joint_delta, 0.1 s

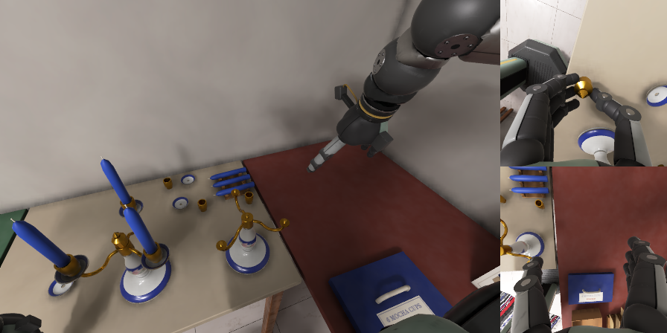R joints 168 62 -139 133 -83 19 -125, 433 -358 311, 33 -10 -94, 6 -99 13, 126, tips 0 -75 145, 23 74 147, 0 74 147, -23 74 147. L joints 115 74 -127 136 -76 -5 -15, 346 338 54, 0 0 -100, 96 27 0, 18, tips 0 18 144, 23 -16 146, 0 -18 147, -23 -13 145. Torso joints 685. Base. Camera 133 -28 620, 71 -26 -66, -34 -94 0

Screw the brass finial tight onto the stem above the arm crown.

R500500500500500499500500 L567497545526435592549485t500491497i500506498m500509497r500501500 B500500500
